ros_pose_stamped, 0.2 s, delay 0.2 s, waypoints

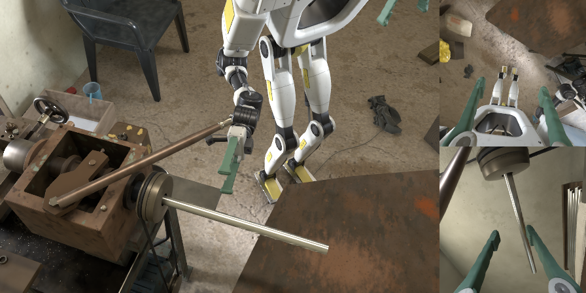R 485 -619 1111, 76 -64 13, 16 -1 -99, 62. L 354 -16 1349, 0 0 -100, 0 -100 0, 124. Camera 1008 -881 2025, -55 26 -80, 44 90 -1
right_pose: {position: {x: 0.4846, y: -0.6195, z: 1.1114}, orientation: {x: -0.248, y: 0.610, z: -0.665, w: 0.351}}
right_gripper: {position: 0.0619}
left_pose: {position: {x: 0.3543, y: -0.0164, z: 1.3494}, orientation: {x: 1.000, y: 0.000, z: -0.001, w: 0.000}}
left_gripper: {position: 0.1240}

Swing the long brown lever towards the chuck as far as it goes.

right_pose: {position: {x: 0.4127, y: -0.6069, z: 1.1314}, orientation: {x: -0.212, y: 0.525, z: -0.673, w: 0.477}}
left_pose: {position: {x: 0.3545, y: -0.0169, z: 1.3494}, orientation: {x: 1.000, y: 0.000, z: 0.000, w: 0.000}}
